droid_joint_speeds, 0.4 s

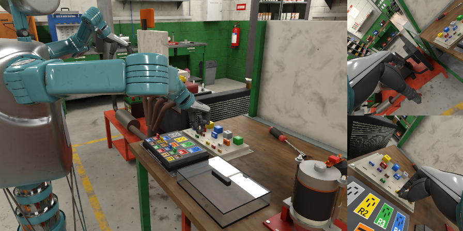R joints 108 48 -116 104 -133 53 -102, 588 -235 83, 9 -1 -100, 100 -2 9, 0, tips 15 38 124, 16 53 126, 6 44 64. L joints 98 47 -56 128 73 -108 71, 443 186 288, 0 0 -100, -100 0 0, 96, tips 15 12 123, 21 -106 124, 4 -106 125. Torso joints 288. Base. Camera 72 -958 480, 45 82 -36, 87 -49 -2

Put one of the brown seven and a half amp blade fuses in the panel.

[0.12, 0.62, -0.14, 0.81, -0.31, 0.25, 0.21, 1.00, 0.000, 0.000, 0.000, 0.000, 0.000, 0.000, 0.000, 0.003, -0.001, 0.00, 0.00, 0.00, 0.00, 0.00, 0.00, 0.00, 0.00, 0.000, 0.000, 0.000, 0.000, 0.000, 0.000, 0.000, 0.000, 0.000, -0.001, 0.000, 0.000, 0.000]
